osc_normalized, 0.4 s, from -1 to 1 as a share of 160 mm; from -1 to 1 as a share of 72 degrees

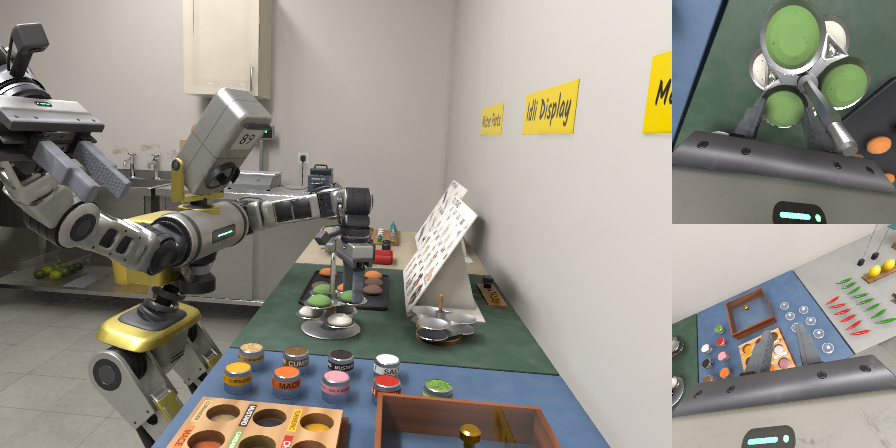R 352 -703 380, 83 -7 -56, -9 -100 0, 32. L 460 -54 89, -1 0 -100, -55 83 0, 52. Base. Camera 720 -1134 441, -27 95 -17, 96 28 4

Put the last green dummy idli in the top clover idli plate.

[0.000, 0.000, 0.000, 0.000, 0.000, 0.000, 0.42, 0.000, -0.001, -0.003, 0.000, 0.000, 0.006, -0.20, 0.000, 0.000, 0.000]
